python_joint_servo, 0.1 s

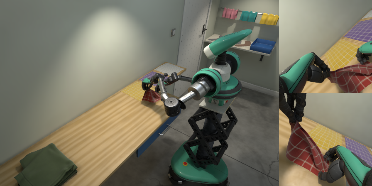R joints 36 7 -56 102 4 -85 68, 460 97 903, 1 25 -97, 100 -6 0, 47, tips 15 16 125, 21 78 125, 4 78 125, -13 78 121, -28 80 109. L joints 44 71 -44 125 45 -59 44, 498 233 1010, 19 -3 -98, -97 18 -19, 0, tips 15 -38 125, 22 -51 126, 6 -49 126, -12 -47 122, -28 -49 109. Torso joints 305. Base. Camera -337 1403 1924, 51 -65 -56, -78 -62 1
right.servo_j([0.625, 0.122, -0.972, 1.776, 0.070, -1.481, 1.179])
right.gripper.move(0.047)
right.move_thumb(0.015, 0.016, 0.125)
right.move_index(0.021, 0.078, 0.125)
right.move_middle(0.004, 0.078, 0.125)
right.move_ring(-0.013, 0.078, 0.121)
right.move_little(-0.028, 0.080, 0.109)
left.servo_j([0.771, 1.241, -0.774, 2.181, 0.792, -1.028, 0.768])
left.gripper.move(0.000)
left.move_thumb(0.015, -0.038, 0.125)
left.move_index(0.022, -0.051, 0.126)
left.move_middle(0.006, -0.049, 0.126)
left.move_ring(-0.012, -0.047, 0.122)
left.move_little(-0.028, -0.049, 0.109)
torso.move(0.305)
base.move(0.000, 0.000, 0.000)

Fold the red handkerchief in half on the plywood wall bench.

right.servo_j([0.619, 0.115, -0.981, 1.757, 0.059, -1.464, 1.185])
right.move_index(0.021, 0.078, 0.126)
right.move_ring(-0.013, 0.078, 0.122)
left.move_thumb(0.021, -0.080, 0.101)
left.move_index(0.018, -0.026, 0.113)
left.move_middle(0.005, -0.037, 0.119)
left.move_ring(-0.012, -0.048, 0.122)
